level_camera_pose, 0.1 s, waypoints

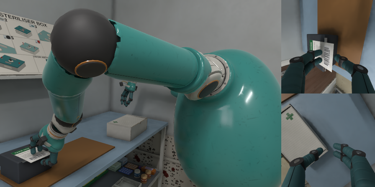R -89 242 1218, -27 96 -6, -50 -9 86, 25, tips 0 -22 145, 12 21 146, -12 21 146. L -319 309 591, -55 73 39, 65 68 -35, 30, tips 0 24 145, 12 -23 147, -12 -23 146. Base. Camera 398, 1 14 99, 100 -5 0
R478560554473596494450491586025t500500500i500500500m500500500 L420577398445573539565568465030t500500500i500500500m500500500 B500500500

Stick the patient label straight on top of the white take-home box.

R478560554473596494450492586026i500501500m500501500 L420577398445573540565568465030 B499500500
